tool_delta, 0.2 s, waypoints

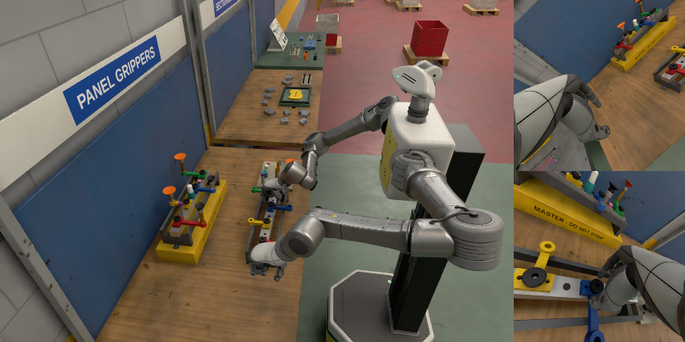R 14 1022 1167, 0 100 0, -83 0 56, 26, tips 14 22 133, 17 81 135, 7 48 74, -11 45 66. L -11 801 611, 0 100 0, 93 0 -38, 26, tips 14 -21 134, 16 -80 136, 7 -47 80, -11 -44 71. Base. Camera 1134, -3 58 81, 100 5 0

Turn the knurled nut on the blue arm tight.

R501501500500500470499t500500501i499498501m500500505r500498505 L500500500500500500501t500500500i499500500m500500500r500500500 B500500500
